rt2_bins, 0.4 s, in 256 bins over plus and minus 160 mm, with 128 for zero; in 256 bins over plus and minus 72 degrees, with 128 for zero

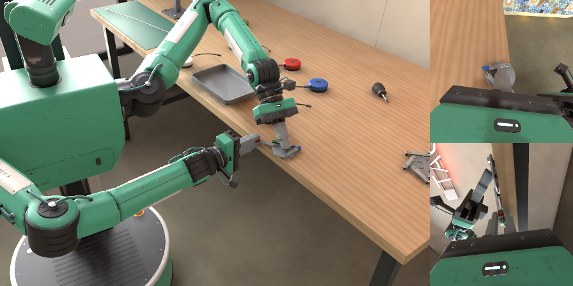R 305 484 6, -14 99 0, 1 0 -100, 15. L 378 535 22, 70 -5 -71, -9 -100 -1, 0. Camera 1070 -41 703, -70 37 -61, 46 89 0

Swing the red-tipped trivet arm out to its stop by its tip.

0 131 124 128 128 128 128 196 128 128 128 128 128 128 254
